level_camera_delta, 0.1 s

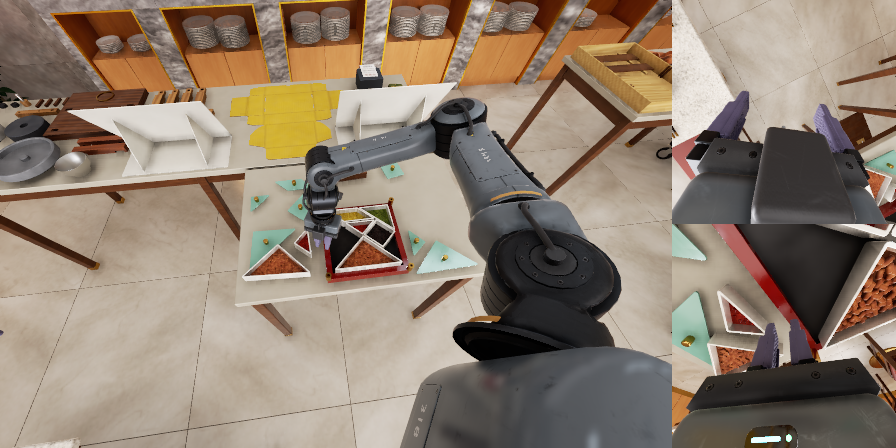R -39 697 361, -3 99 -11, 96 0 -28, 20. L -647 489 29, -44 87 24, 48 0 88, 94. Base. Head -61 58. Camera 774, 0 85 52, 100 0 0

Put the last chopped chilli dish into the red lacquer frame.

R463501522511459499500 L500500500500500500500 B500500500
